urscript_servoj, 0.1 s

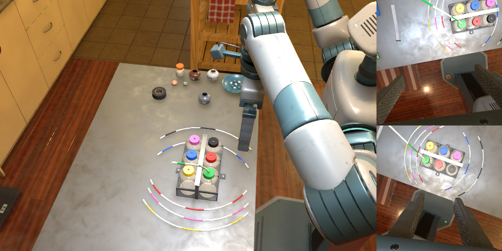R joints 145 26 -95 112 -42 83 -109, 388 -33 536, 10 13 -99, 23 -97 -11, 54. L joints 154 48 -108 116 -39 100 -114, 369 245 538, 0 0 -100, 0 -100 0, 128. Torso joints 722. Camera 392 838 1167, 13 -66 -74, -98 -20 0
servoj([2.5263, 0.4599, -1.6568, 1.9536, -0.7364, 1.4421, -1.9051]) # right
rq_move(148) # right
servoj([2.6944, 0.8318, -1.8916, 2.0296, -0.6817, 1.7465, -1.9870]) # left
rq_move(0) # left
set_torso([0.722])

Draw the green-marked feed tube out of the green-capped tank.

servoj([2.4261, 0.4947, -1.6487, 2.0832, -0.9014, 1.2583, -1.9892]) # right
servoj([2.6952, 0.8316, -1.8914, 2.0293, -0.6811, 1.7473, -1.9868]) # left
